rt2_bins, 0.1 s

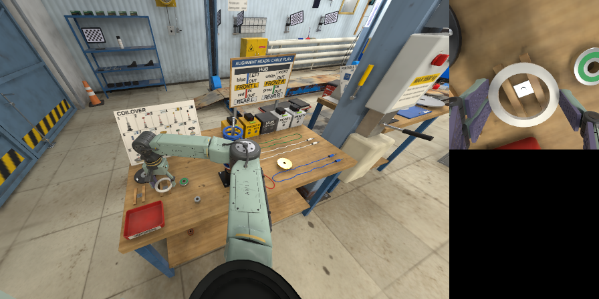R 563 428 36, 0 0 -100, 26 -97 0, 82. Base. Head 17 41. Camera 237 25 623, 72 22 -66, 30 -96 0

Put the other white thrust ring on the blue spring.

0 130 124 143 128 128 128 108 128 128 128 128 128
